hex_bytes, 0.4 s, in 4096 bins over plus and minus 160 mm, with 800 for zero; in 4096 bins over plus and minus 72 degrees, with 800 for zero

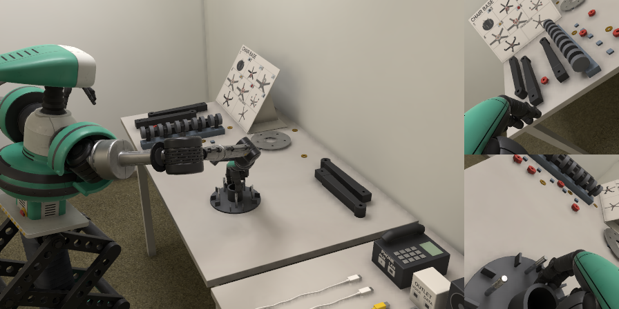R -17 911 1500, 0 100 0, -28 0 96, 44, tips 15 17 124, 24 75 125, 6 75 125, -10 40 61, -21 40 55. L -634 772 1950, 0 100 1, -90 1 -44, 96, tips 15 12 123, 21 -106 124, 4 -106 125, -13 -107 122, -28 -104 102. Base. Camera 954, -1 46 89, 100 3 0

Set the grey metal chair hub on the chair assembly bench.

7FE7F572F800800800B2E8008008008008008008008008008017FF7DD7F97FE7ED800800800800800800000800800800800800800800800800800800800800800800800800800
